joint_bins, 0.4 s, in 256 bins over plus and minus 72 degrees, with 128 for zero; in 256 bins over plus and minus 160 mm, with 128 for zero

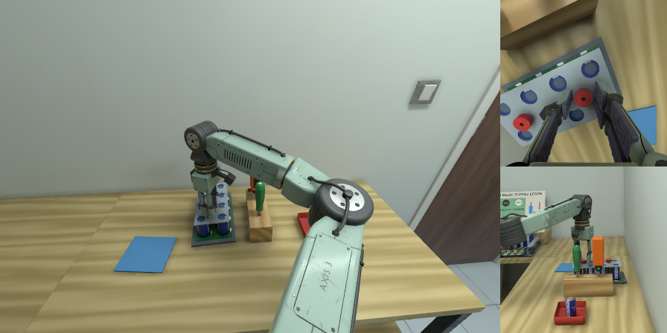R joints 52 99 -80 95 100 -99 -13, 749 -36 98, 0 0 -100, -84 54 0, 35. Torso joints 600. Base. Camera 243 -24 552, 82 -23 -52, -27 -96 0

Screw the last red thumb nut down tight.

127 124 131 128 124 124 49 74 128 128 128 128
